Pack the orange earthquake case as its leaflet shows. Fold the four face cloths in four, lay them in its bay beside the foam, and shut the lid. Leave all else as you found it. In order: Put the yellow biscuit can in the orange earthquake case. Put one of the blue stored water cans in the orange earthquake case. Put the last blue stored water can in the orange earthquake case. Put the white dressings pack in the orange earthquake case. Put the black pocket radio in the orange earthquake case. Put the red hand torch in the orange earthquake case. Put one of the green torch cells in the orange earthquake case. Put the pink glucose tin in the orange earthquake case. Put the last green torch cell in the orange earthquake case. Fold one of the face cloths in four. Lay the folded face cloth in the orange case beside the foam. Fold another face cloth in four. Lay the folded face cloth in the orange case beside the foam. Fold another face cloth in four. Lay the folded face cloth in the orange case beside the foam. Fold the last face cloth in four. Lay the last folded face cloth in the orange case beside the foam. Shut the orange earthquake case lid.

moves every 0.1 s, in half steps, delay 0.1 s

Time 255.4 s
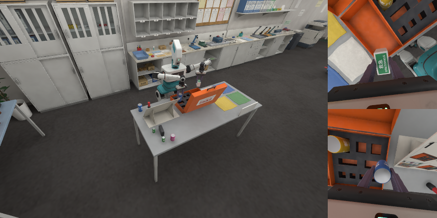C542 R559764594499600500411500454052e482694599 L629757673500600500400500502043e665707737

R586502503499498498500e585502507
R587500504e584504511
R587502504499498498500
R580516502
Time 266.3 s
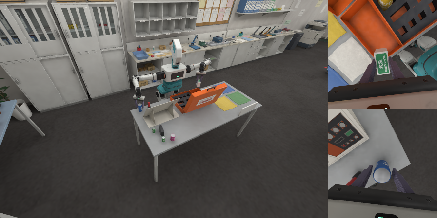C542 R431792571500600500402500520072e413733643 L629757673500600500400500502043e665707737

hold
R499498498500500500460
R500498500500500500460
R500500500500500500460
R500500500500500500460
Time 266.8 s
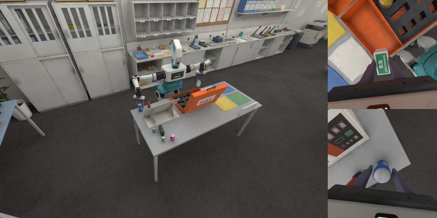C542 R431792571500600500402500520060e413733643 L629757673500600500400500502043e665707737

R498500501500500500490
R500500500500500500490
R500500500500500500490
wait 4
R501482496500498500500
R505462490500496500500e506506484
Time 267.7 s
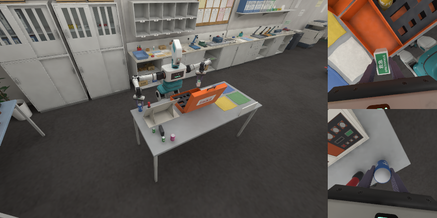C542 R431792571500600500402500520052e413733643 L629757673500600500400500502043e665707737

R521452479500492500500
R538454466500488500500
R551464454500484500500
R560476449500484500500
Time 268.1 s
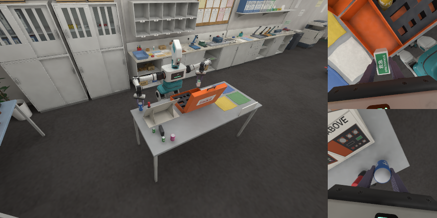C542 R436783566500600500401500514052e415733637 L629757673500600500400500502043e665707737

R566484460500484500500
R570484474500484500500
R571484501498484501500
R576484524498484501500
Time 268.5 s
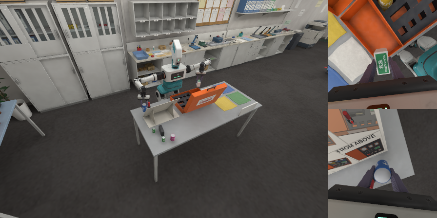C542 R449779557500600501400500502052e422732624 L629757673500600500400500502043e665707737

R577484536499484498500
R577486538501484498500
R575486537502484499500
R577486536502484499500
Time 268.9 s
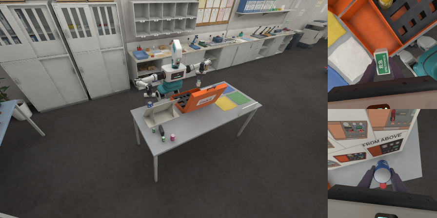C542 R466776564500600499401500489052e424731622 L629757673500600500400500502043e665707737

R577486536501484498500
R577486536499486498500e523490477
R577484536500488500500e527484471
R578484534500490500500
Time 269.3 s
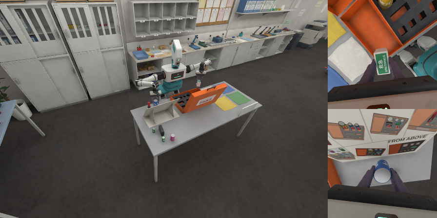C542 R483773571500600500402500478052e428730616 L629757673500600500400500502043e665707737

R578484534502492499500
R578484534502492499500
R578484534499492498500
R578486534499492498500
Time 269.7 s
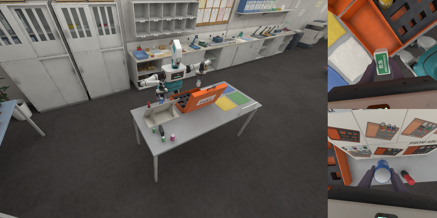C542 R501770579499600500404499471052e436727608 L629757673500600500400500502043e665707737

R578484532502492499500
R578484532502492499500
R578484532499492498500
R578484534499492498500e559470475
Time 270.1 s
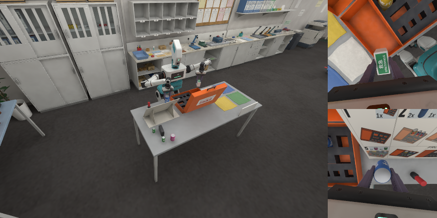C542 R518767586499600500406499466052e449724600 L629757673500600500400500502043e665707737

R579486529500494500500e565458479
R579488521500494500500e567468481
R581496508501492498500e572484482
R583500493499492498500e577488484
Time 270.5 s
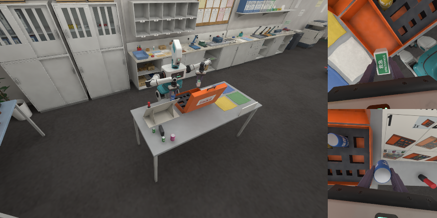C542 R535764592499600500408499461052e464717594 L629757673500600500400500502043e665707737

R583504485500494500500
R585504484499494498500
R584504482499494498500
R582506483498494499500
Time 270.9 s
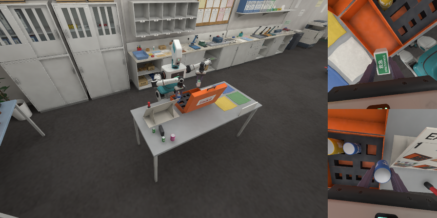C542 R554765589499600501410500456052e481715591 L629757673500600500400500502043e665707737

R577516484
R565528486499496498500
R540544488
R521554492
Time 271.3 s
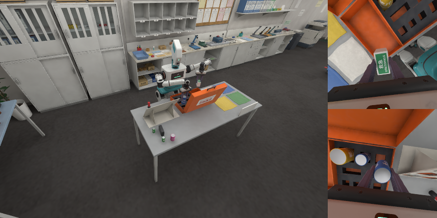C542 R570769586499600501412500453052e497716591 L629757673500600500400500502043e665707737

R507552496
R502540499
R500520500
R498506501
